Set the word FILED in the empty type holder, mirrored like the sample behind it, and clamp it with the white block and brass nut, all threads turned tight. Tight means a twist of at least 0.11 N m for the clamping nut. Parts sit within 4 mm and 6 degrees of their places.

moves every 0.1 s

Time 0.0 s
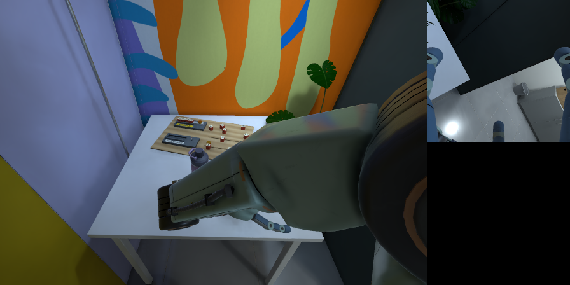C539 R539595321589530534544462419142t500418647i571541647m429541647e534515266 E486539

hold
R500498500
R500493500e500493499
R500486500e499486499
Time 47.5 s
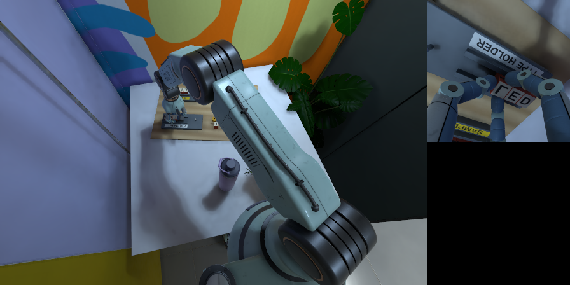C563 R453683380493600502400493501019t500488646i517509646m480510646e498568325 E488563

Rt500496500i503502500m497502500
Rt500486500i508505500m492505500
Rt500484500i508506500m492506500
Rt500490501i504503501m496504501
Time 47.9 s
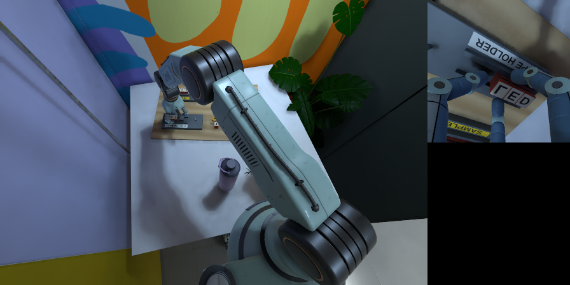C563 R452684380493600502400493501040t500474646i524513646m473514646e498568325 E488563

Rm502500501
hold
R500499500i499500500
R500494501
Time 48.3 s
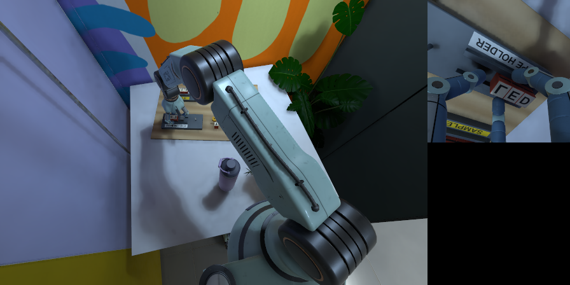C563 R452683380493600502400493501039t500473647i524514647m476514647e498567325 E488563

R500486501
R509481505
R525483513499502499500
R539488521499504499500
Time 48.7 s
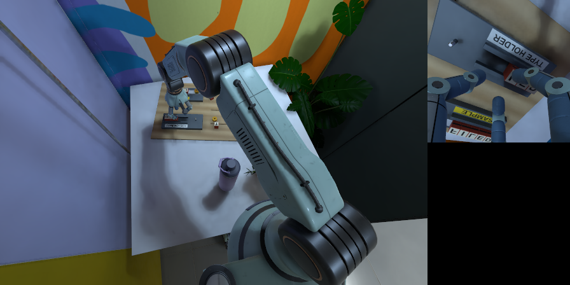C563 R460676384494600501400494503039t500473647i524514647m476514647e502563326 E488563

R548495526499504499500
R552499528499504498500
R553501528499505498500
R552500527500505498500
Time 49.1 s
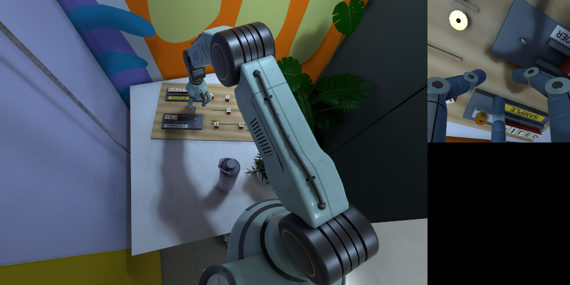C563 R482676396495600500401495509039t500473647i524514647m476514647e513562332 E488563

R553499528500505498500
R552500528500504498500
R552501529500504498500
R550501527500505498500
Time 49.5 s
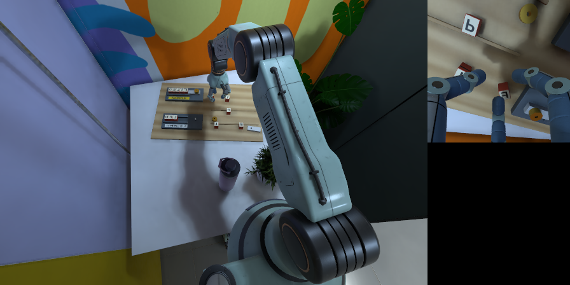C563 R505675408498600500401498516039t500473647i524514647m476514647e525566338 E488563

R545500524500504498500
R534502518500503498500
R520507511
R509509505
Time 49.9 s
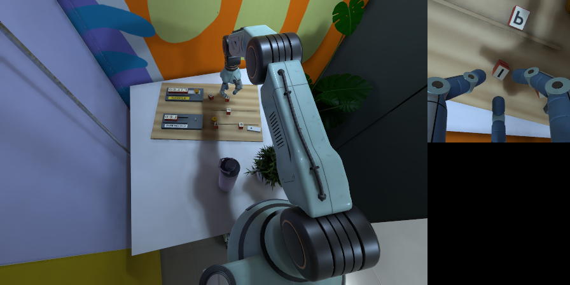C563 R517677415500600500402500520039t500473647i524514647m476514647e532572341 E488563

hold
hold
hold
R498510498500501500500
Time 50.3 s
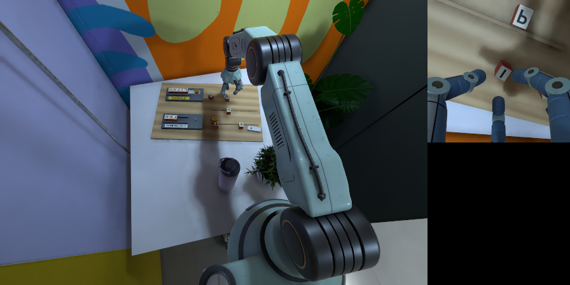C563 R518678416500600500402500520039t500473647i524514647m476514647e533573342 E488563

R497519497
R498521498501501500500
R499518500
R500511499
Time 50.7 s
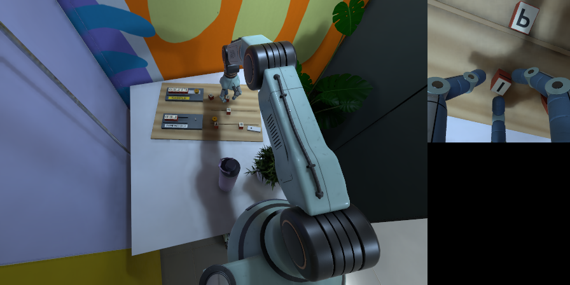C563 R517687415500600501402500521039t500473647i524514647m476514647e532578343 E488563

hold
hold
Rt500505500i495497500m505498500
hold
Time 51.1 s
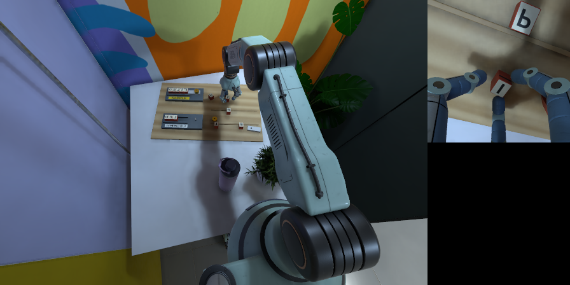C563 R517687415500600501402500521034t500475647i522512647m478513647e532578343 E488563

Rt500505500i495497500m505497500
Rt500505500i495497500m505497500
Rt500505500i495497500m505497500
Rt500505500i499500499m501500499
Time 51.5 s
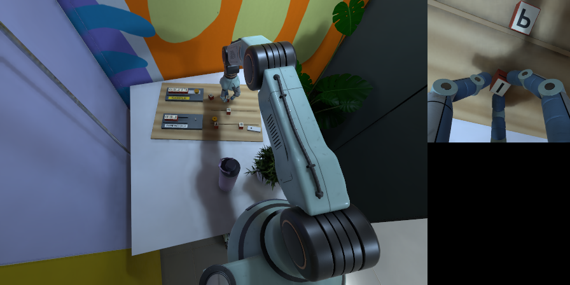C563 R517687415500600501402500521024t500482647i518510648m481510648e532578343 E488563

Rt500505500
Rt500505500
Rt500505500i499500500
Rt500503500
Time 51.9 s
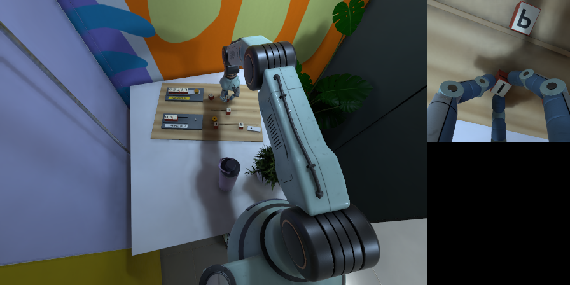C563 R517687415500600501402500521022t500487647i519511647m481511647e532578343 E488563

Rt500503498i494497498m506496498
Rt500506496i488494494m511493495
R500499500t500509495i485492492m515492493
R500490500
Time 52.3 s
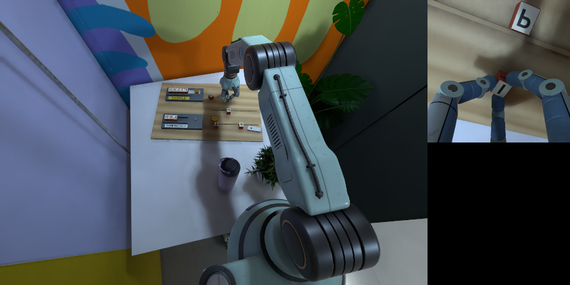C563 R517686415500600501402500521018t500489646i517509646m482509646e532578342 E488563

R499479500
R494469497
R486467492500499500500
R470478482501497500500
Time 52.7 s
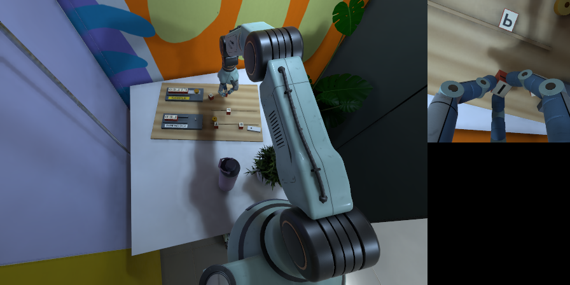C563 R513674412500600502402499520018t500489646i517509646m482509646e530568340 E488563

R455493472502495501500
R448500468503495502500
R446500468503495502500
R447500468503495501500
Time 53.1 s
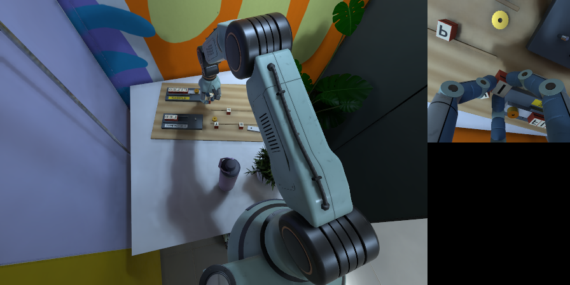C563 R490673398497600506401497512018t500489646i517509646m482509646e520558333 E488563

R447500468503495501500t500507496m514495493
R447500468503495502500
R448501469503495502500
R454504472503496501500
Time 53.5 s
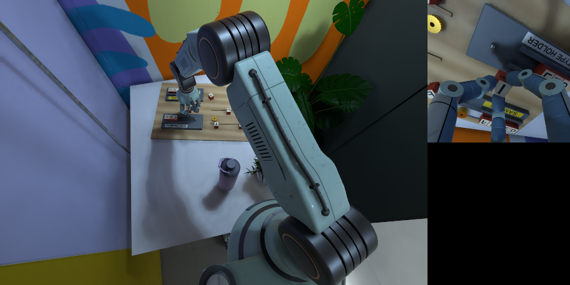C563 R467674385495599511400495505018t500489645i518509646m483510646e508554325 E488563

R462507476502497501500i486495494
R478513486501498501500
R493516496
R499511500
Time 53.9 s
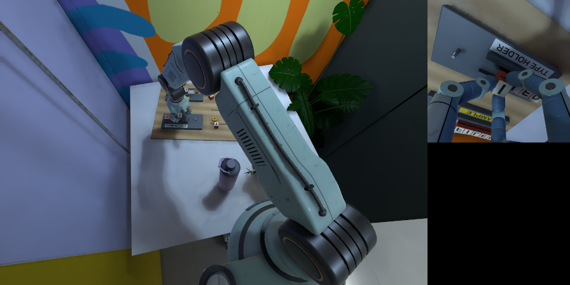C563 R459679379494599512400494503018t500489645i518509646m483510646e501557322 E488563

hold
hold
R500502500
R499503500500501499500
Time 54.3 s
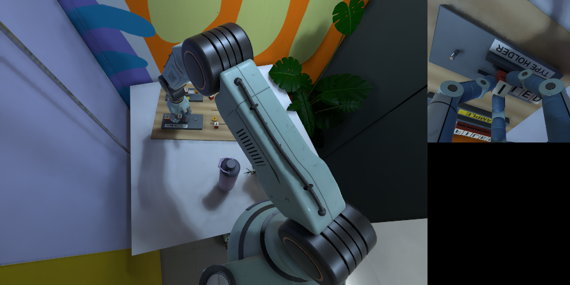C563 R459680380494599512400494503018t500489645i518509646m483510646e501558323 E488563

R499503500
R500503500t500507497i485495493m514495494
R500503499
R500503498
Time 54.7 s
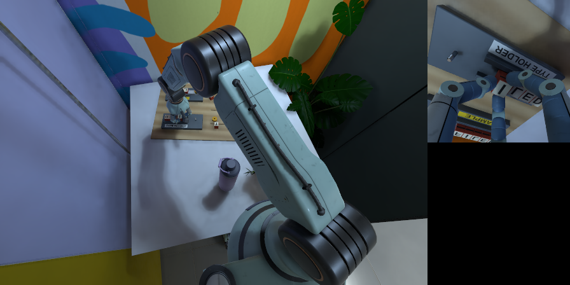C563 R459681379495599512400495503018t500489645i517510646m483510646e500559323 E488563

R500503499497500499500
R500503501495500500500
R500504503493500500500
R500505503493500500500
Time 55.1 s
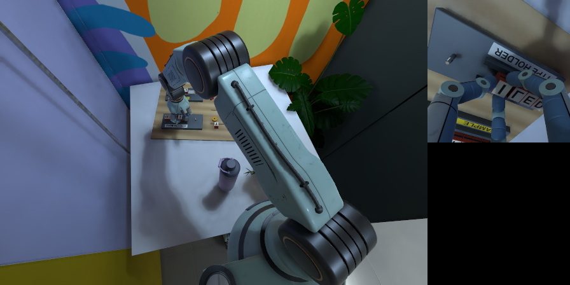C563 R459683379496600506400496504018t500489645i517510646m483510646e500562325 E488563

R498504502t500506497m515495493
R496502501
R495501500
R496501500
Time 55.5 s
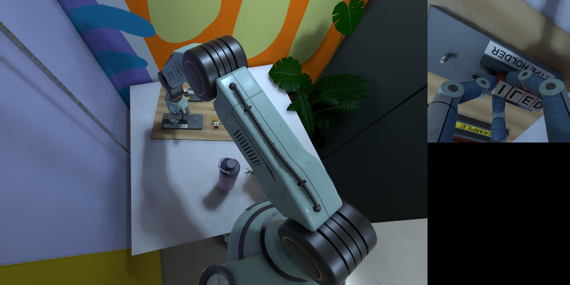C563 R458683380496600503400496504018t500489645i517509646m483510646e500565326 E488563

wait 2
Rt500505498i488496495m512497495
Rt500502499i496499498m504499498
Rt500499500i501501500m499500500
Rt500497500i503502500m497502500
Rt500495500i504503500m496503500
Rt500485500i508506500m492506500
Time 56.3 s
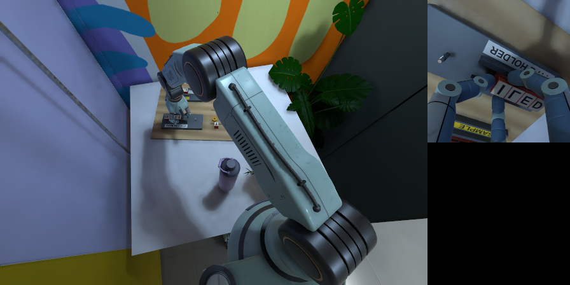C563 R457684380496600503400496504025t500485646i520511646m480511646e500566325 E488563

Ri506504501m494504501
Rt500491501i501501501m499501501
hold
hold
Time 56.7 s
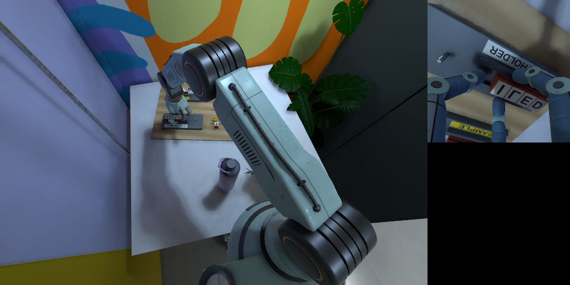C563 R457684380496600503400495504040t500472647i524514647m476514647e499566325 E488563

R500497500
R501489501499501500500
R503481503499505500500
R511482512499522500500
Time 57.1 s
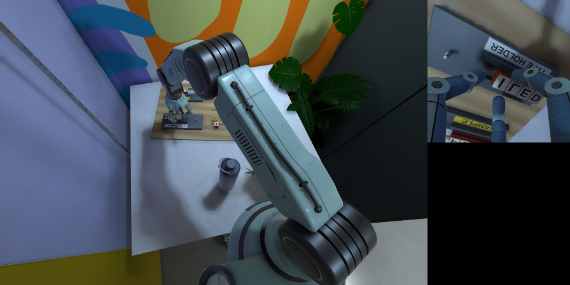C563 R458679380496600502400495507039t500472647i524513647m476514647e501563325 E488563

R521488522499540500500
R526494527498549500500
R527498528498552500500
R526500527498552500500
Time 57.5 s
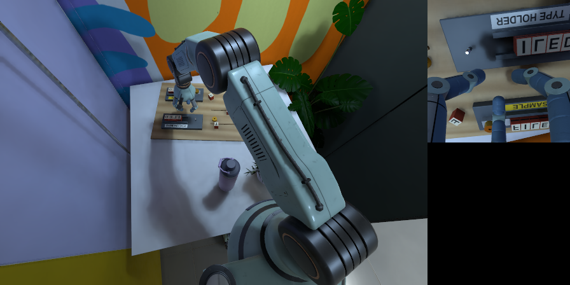C563 R468676391496600502427496569039t500472647i523513647m476514647e507564329 E488563

R527501527498552499500
R527501527499552499500
R527501527499552499500
R527500528500553499500
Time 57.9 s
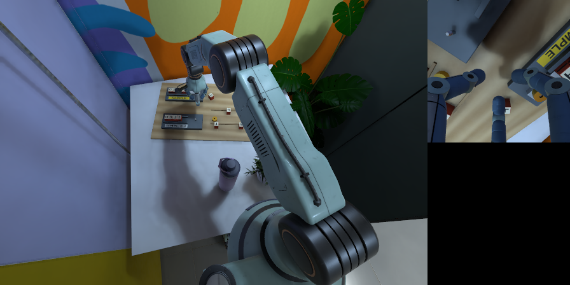C563 R480676403498600500498499600039t500472647i523513647m476514647e513571335 E488563

R526500528500552499500
R526500528500552499500
R525501525500549499500
R518505518500536499500
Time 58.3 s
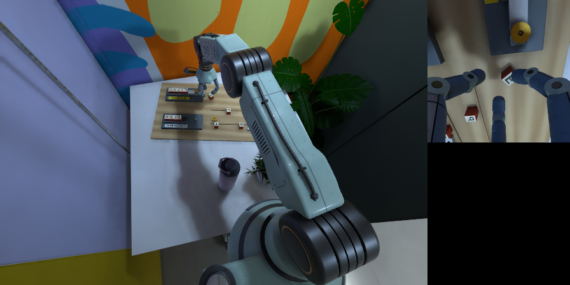C563 R491676415499600500568500573039t500472647i523513647m476514647e519581339 E488563

R511508512500522500500
R504506505500510500500
hold
R500501500
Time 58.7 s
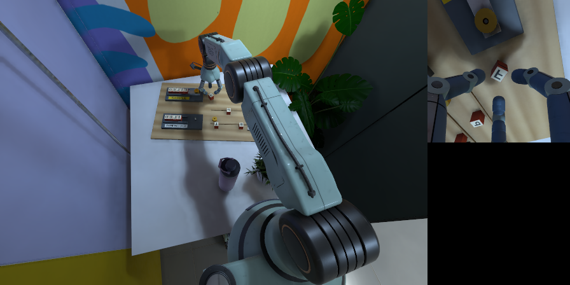C563 R494678418500600500582501558039t500472647i523513647m476514647e521587341 E488563

hold
hold
R499509499501500499500
R499518498
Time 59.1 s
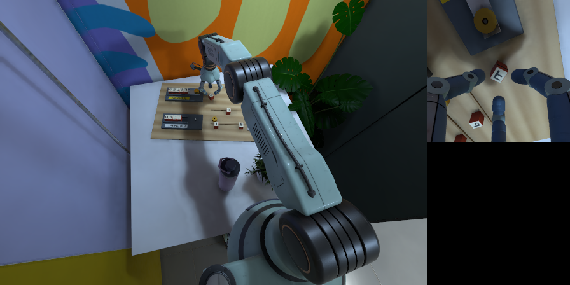C563 R494680418500600500582500558039t500472647i523513647m476514647e520588341 E488563

R499521498
R499517499
R500511500
hold
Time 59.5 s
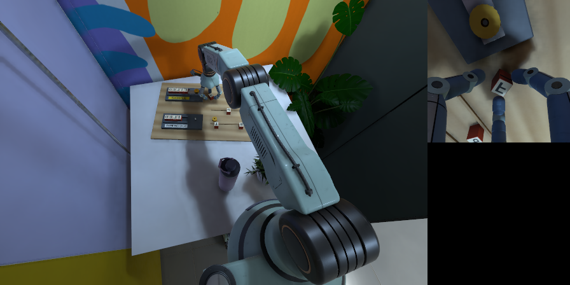C563 R494687418501600500582499558039t500472647i523513647m476514647e520594341 E488563

R500500500
hold
Rt500505500i495497500m505497500
hold
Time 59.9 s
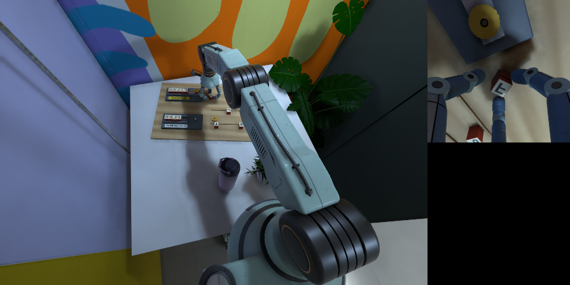C563 R494687418500600501582499558038t500472647i523513647m477514647e520593341 E488563

Rt500506500i495497500m505497500
Rt500506500i495497500m505497500
Rt500505500i497499500m503498500
Rt500506500i499500499m501500499
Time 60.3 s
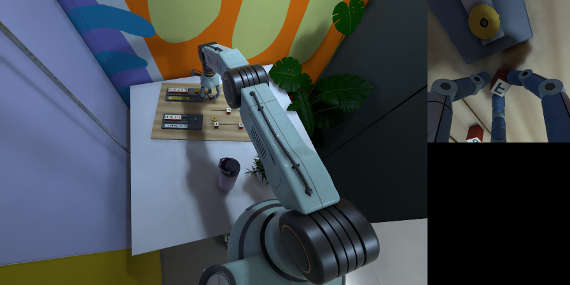C563 R494687418500600501582499558025t500481647i519510648m481510648e520593341 E488563

Rt500505500
Rt500505500
Rt500505500
Rt500506500
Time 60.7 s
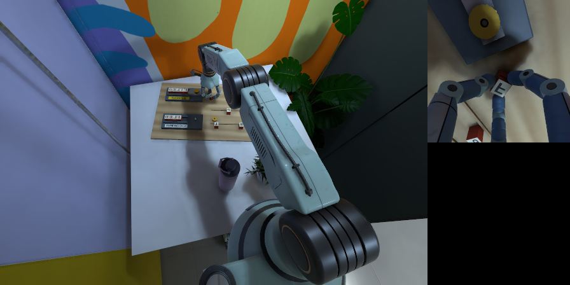C563 R494687418500600501582499558022t500487647i519511647m481511647e520593341 E488563

Rt500503498i494497498m506496498
Rt500505496i488494495m512493495
R500498500t500508494i484491492m516491492
R500490500i485493493m515493493
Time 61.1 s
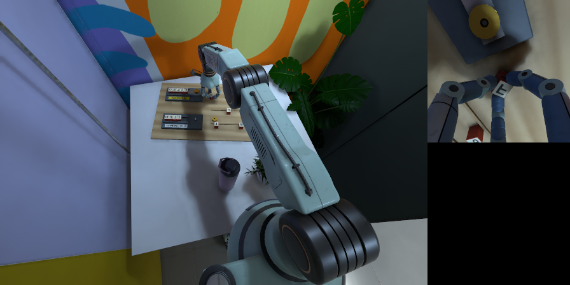C563 R494687418500600501582499558017t500489645i517509646m482509646e520593341 E488563

R499479499500498500500i486494493
R496469496500492500500m515494493
R493467491500483500500t500507497
R487478483501467501500m515495493
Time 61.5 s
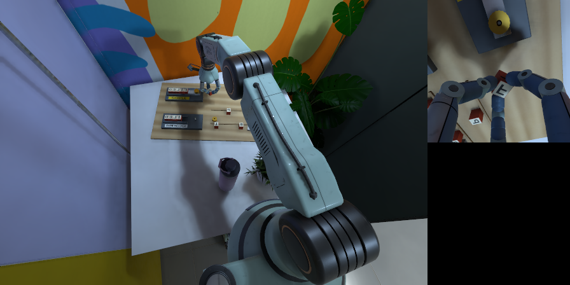C563 R492675416500600501573499568017t500490645i517509646m483509646e519580339 E488563

R481493475502454501500
R479499472502449500500
R479500472502447499500
R480500473502447499500
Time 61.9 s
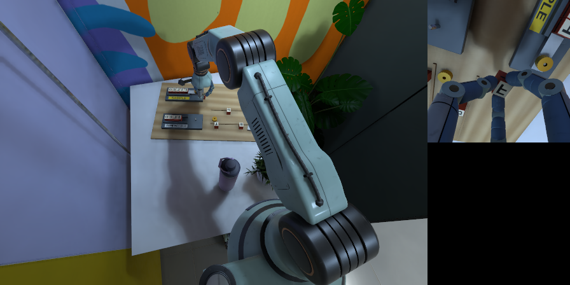C563 R484673404498600505509495600017t500490645i517509646m483509646e515566334 E488563

R479500472503448499500
R479500472503448499500i485495493
R479500472503447498500
R479500473504447497500
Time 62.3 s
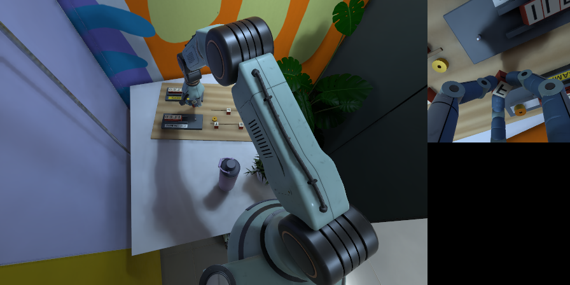C563 R474673392496600508435491576017t500490645i517509646m483509646e510558328 E488563

R479500473504448497500
R480503473504450497500
R482507476504455496500
R489513485502471497500t500506497m516496493
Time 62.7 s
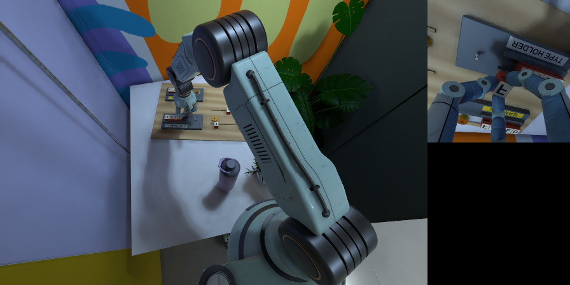C563 R466675381494599512401493511017t500490645i517509646m483509646e505553323 E488563

R497517495500489499500
R500512500
hold
hold
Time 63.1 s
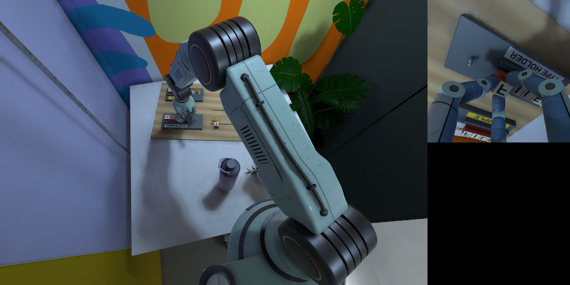C563 R465680380494599511400494501017t500490645i517509646m483510646e504556324 E488563

hold
Ri485496493
R499501500500501501500
R498502499501501502500
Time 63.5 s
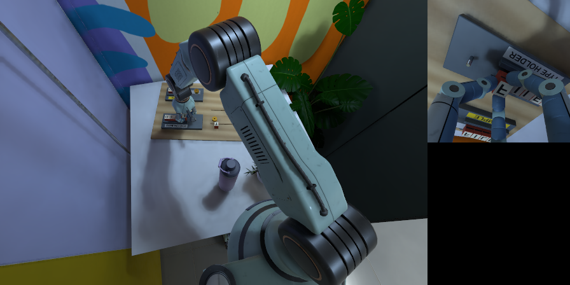C563 R465680379493599512400493502017t500490645i517509646m483510646e504556324 E488563

R498503499501501502500
R499503500
R500503500
R500503499
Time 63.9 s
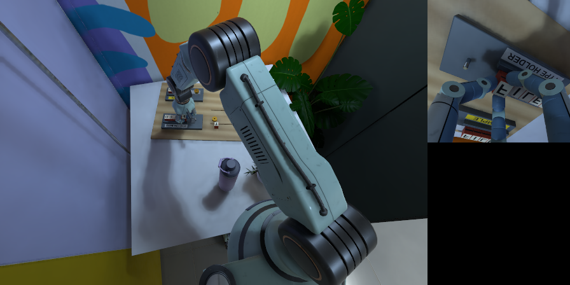C563 R464681379492599512400491503017t500490645i517509646m483510646e504556324 E488563

R500503499499500500500t500505497i484496492m516495492
R500503500496500500500
R500503502493500500500
R500505503493500500500
